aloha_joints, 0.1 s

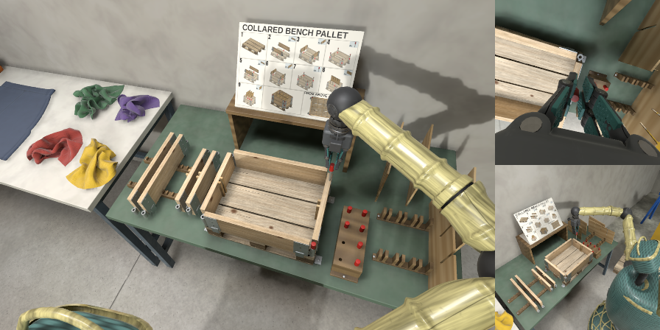R joints 140 63 51 102 -68 -94 52, 675 -441 284, -1 0 -100, -33 -94 0, 13. Torso joints 459. Base. Camera 87 -257 1062, 60 9 -79, 1 -99 -11
[2.450, 1.093, 0.895, 1.785, -1.178, -1.636, 0.907, 0.12, 0.459, 0.000, 0.000, 0.000]

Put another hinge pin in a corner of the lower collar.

[2.397, 1.019, 0.901, 1.692, -1.168, -1.595, 0.873, 0.00, 0.458, 0.000, 0.000, 0.000]
